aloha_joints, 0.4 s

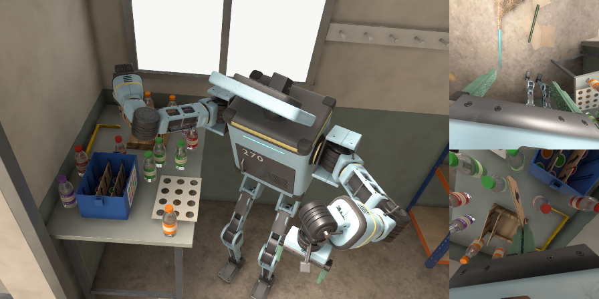R joints 119 18 77 109 79 97 -19, 181 -640 273, 0 0 -100, 94 -34 0, 2. L joints 123 44 -74 82 96 -115 41, 528 307 377, 0 0 -100, 0 -100 0, 110. Torso joints 453. Base. Camera 1113 356 1255, -66 -35 -66, -52 85 7
[2.143, 0.776, -1.288, 1.439, 1.672, -2.011, 0.709, 1.00, 2.074, 0.321, 1.350, 1.908, 1.385, 1.690, -0.338, 0.02, 0.453, 0.000, 0.000, 0.000]

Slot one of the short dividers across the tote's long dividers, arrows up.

[2.143, 0.776, -1.288, 1.439, 1.673, -2.011, 0.708, 1.00, 2.064, 0.100, 1.390, 1.821, 1.407, 1.699, -0.522, 0.02, 0.453, 0.000, 0.000, 0.000]
